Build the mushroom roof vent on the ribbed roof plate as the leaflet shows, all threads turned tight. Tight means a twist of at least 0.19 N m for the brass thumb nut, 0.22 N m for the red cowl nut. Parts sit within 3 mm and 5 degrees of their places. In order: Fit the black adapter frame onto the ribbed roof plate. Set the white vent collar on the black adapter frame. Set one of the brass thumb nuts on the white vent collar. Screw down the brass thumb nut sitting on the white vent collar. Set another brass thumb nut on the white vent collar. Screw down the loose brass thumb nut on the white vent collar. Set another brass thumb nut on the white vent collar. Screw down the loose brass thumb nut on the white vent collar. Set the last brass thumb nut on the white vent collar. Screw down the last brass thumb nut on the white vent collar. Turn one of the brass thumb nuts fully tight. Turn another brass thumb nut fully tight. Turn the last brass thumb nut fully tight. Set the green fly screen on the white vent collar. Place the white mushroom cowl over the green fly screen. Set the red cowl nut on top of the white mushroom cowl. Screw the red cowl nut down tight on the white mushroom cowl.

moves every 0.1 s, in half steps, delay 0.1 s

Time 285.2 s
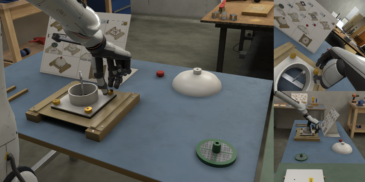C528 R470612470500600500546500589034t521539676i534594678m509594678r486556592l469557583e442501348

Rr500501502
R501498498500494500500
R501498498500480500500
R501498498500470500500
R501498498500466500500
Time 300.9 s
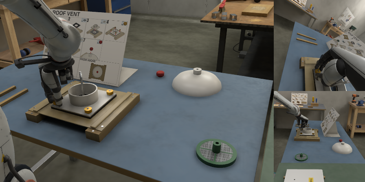C528 R425615456498600505457495590011t516550675i534581677m509584678r486560580l469559573e439499339

R504498499501536498500
R504496499501532498500t514531488
R504496499501524498500
R504498499501522498500
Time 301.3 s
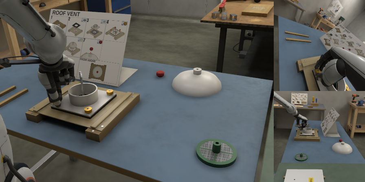C528 R425615456499600505480495598011t516550675i534580677m510585678r486561579l469559573e437499334

R504498499500520500500
R504496499500512500500t515531487m498482491
R506496500501506498500
hold
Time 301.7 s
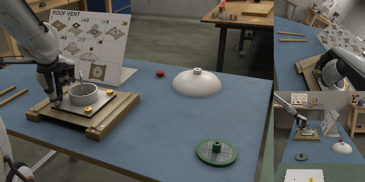C528 R425615456499600506491494599011t516550675i534580677m509584678r486561579l469559573e437498333

Rt516531487
R506496500500502500500
R507498498500510500500
R504498499500518500500
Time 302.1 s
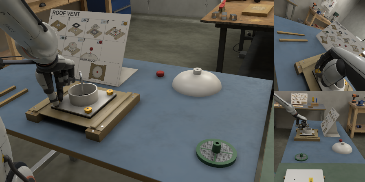C528 R425615456500600506493494600011t518550675i534581677m509584678r486561579l469559573e437498332

R504498499498520499500t516531488i496484494
R506496500498518499500
R506496500500512500500
hold
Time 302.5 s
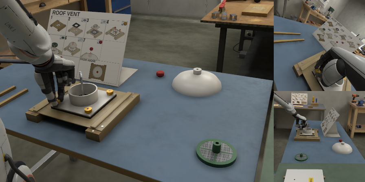C528 R425615456500600505503495600012t519550675i534580677m509584678r486561579l469559573e437498332

hold
R502498499500500500500
hold
R502498499
